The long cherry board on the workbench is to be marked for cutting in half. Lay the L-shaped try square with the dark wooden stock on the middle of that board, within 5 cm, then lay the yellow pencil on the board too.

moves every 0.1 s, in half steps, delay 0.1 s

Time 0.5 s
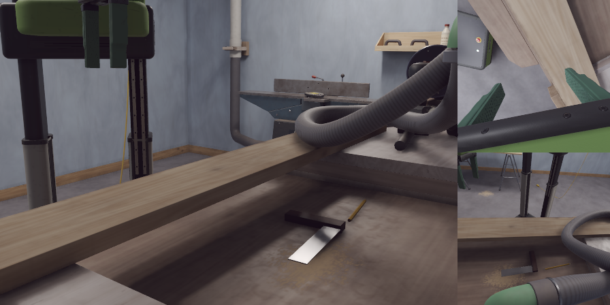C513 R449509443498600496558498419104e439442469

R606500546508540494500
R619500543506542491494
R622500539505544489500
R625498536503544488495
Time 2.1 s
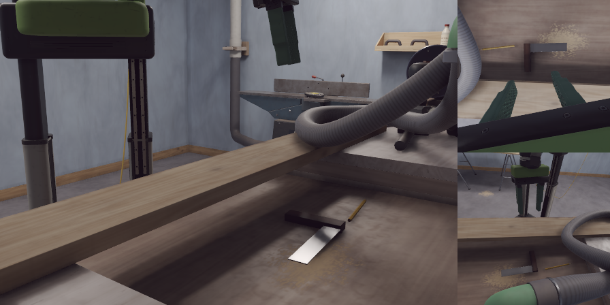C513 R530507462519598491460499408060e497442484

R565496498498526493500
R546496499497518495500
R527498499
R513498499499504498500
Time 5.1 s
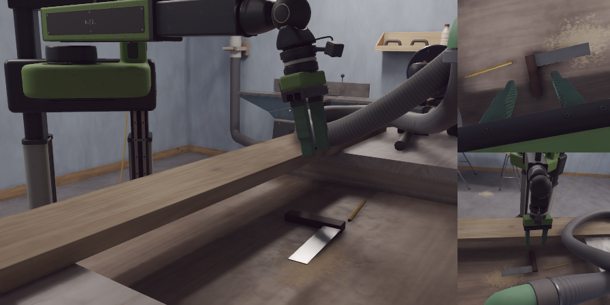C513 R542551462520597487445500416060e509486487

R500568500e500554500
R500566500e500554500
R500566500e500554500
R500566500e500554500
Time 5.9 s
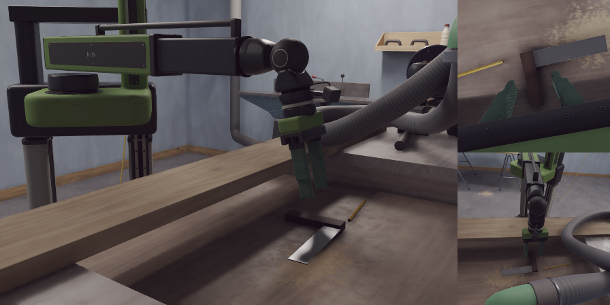C513 R542571462520597487445500416060e509506487

R500540500e495542503
R500526500e498528501
hold
hold
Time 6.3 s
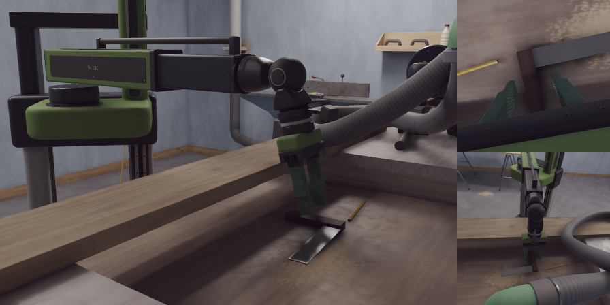C513 R543578462522597486445500416060e509513487

hold
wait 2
R500502500
R500504498
hold
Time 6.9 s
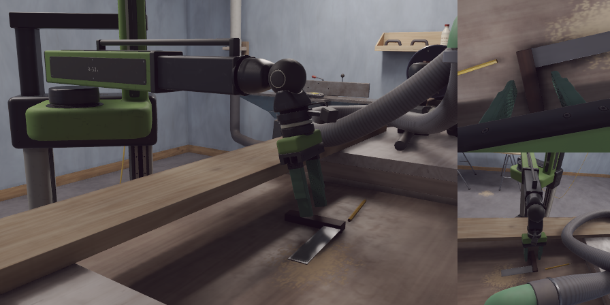C513 R543579462521597486445500416060e509514487

R498506500
R498506500
R500508500
R500508500
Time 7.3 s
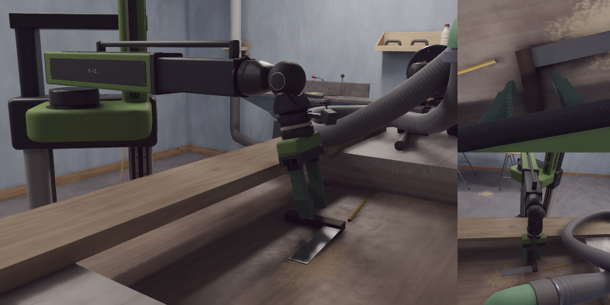C513 R542580462521597486445500416060e508515487

R500510500
R500510500
R500512500
R500512500
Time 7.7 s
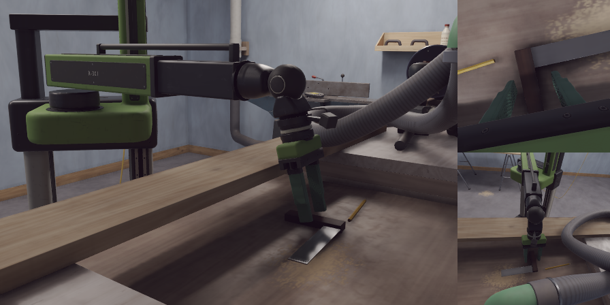C513 R542582462521597486445500416060e508517487

R500512500
R500512500
R500512500
R500512500
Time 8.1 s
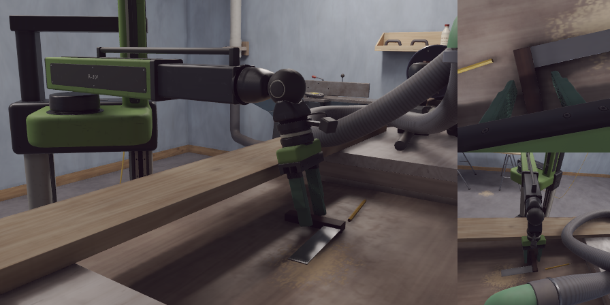C513 R542584462521597486445500416060e508519487

R500512500
R500512500
R500512500
R500512500
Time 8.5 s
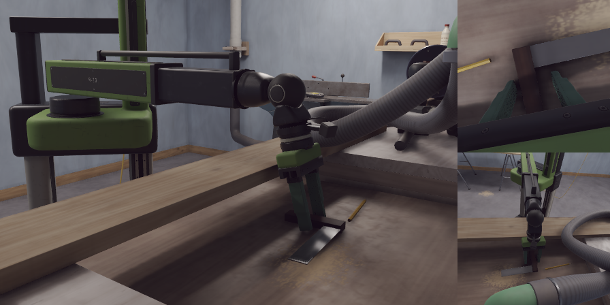C513 R542586462522597486445500416060e508521487

R500500500e500500500
hold
hold
hold
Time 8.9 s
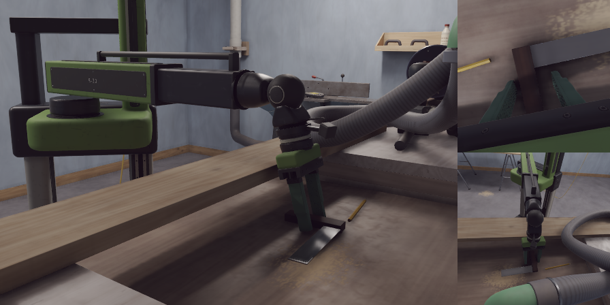C513 R542586462522597486445500416060e508521487

hold
R510500502500502500500
R517500504500502500460
R519500505500502500460
R510500502500502500460
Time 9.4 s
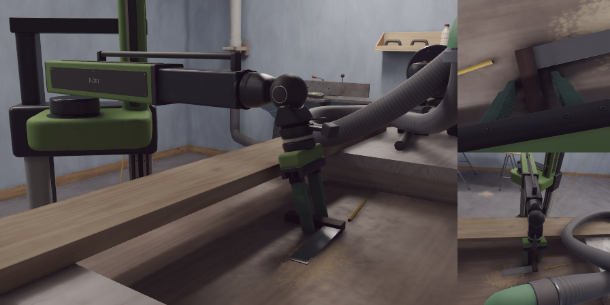C513 R544586463522597486445500417052e510521488

R502500500500500500460
R500500498500500500469
hold
hold
hold
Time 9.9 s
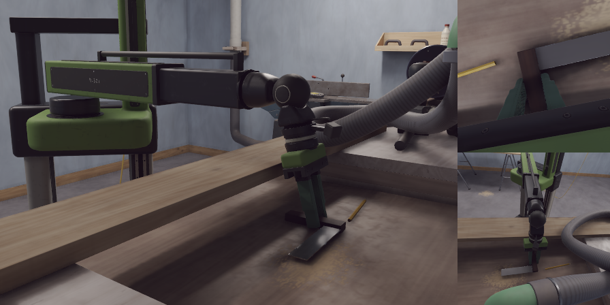C513 R545586463521597486445500417028e511521488

R500496500
R500486500e500488502
R500472500e500472500
R498454500e498458501
R500440500e495450505
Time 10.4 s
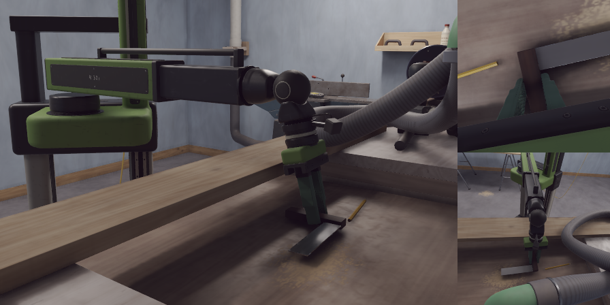C513 R545583463521597486445500417028e511519488

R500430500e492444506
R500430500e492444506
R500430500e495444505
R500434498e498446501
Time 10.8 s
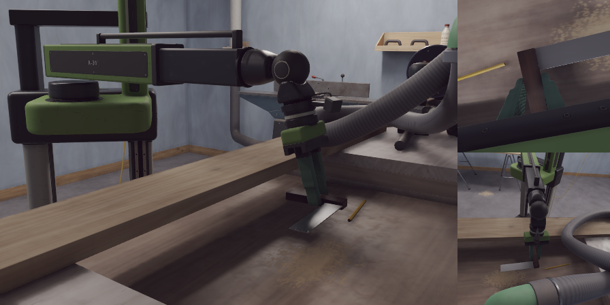C513 R545573463523596485445500417028e510510488

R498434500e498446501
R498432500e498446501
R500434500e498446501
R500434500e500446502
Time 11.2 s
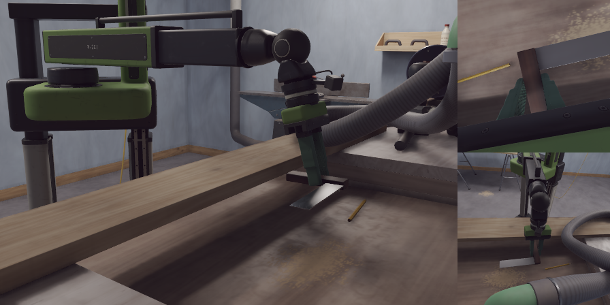C513 R545563463523596485445500417028e510500488

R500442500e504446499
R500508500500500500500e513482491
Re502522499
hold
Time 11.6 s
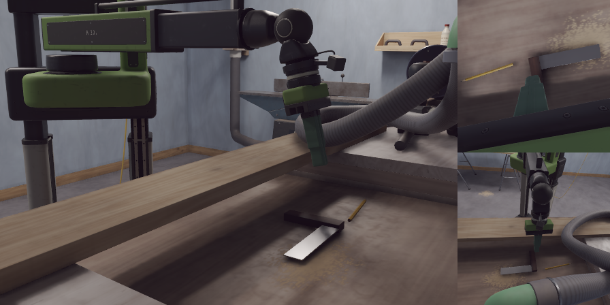C513 R545556463521597486445500417000e511491488

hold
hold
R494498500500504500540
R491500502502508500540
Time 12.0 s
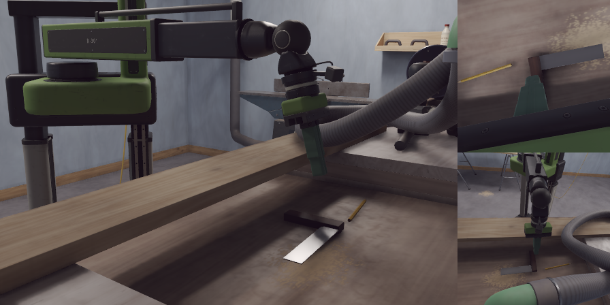C513 R545560463522596485444500417000e510496489

R491500502502508500540
R494500500500504500540
R498500500500502502534
hold
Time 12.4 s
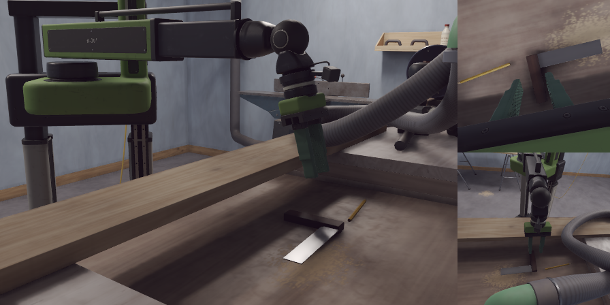C513 R543560463522596485441500419048e509496489

hold
R500500500500500500500
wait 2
R500504500
R500516500e498516500
R500534500e500534500
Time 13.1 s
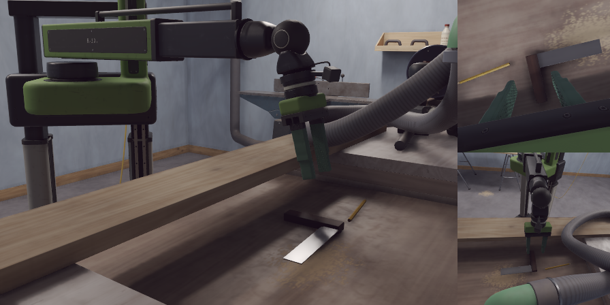C513 R543561463521596484441500419060e510496489

R500552500e502546499
R500564500e505554497
R500568500e505556495
R500568500e503556497
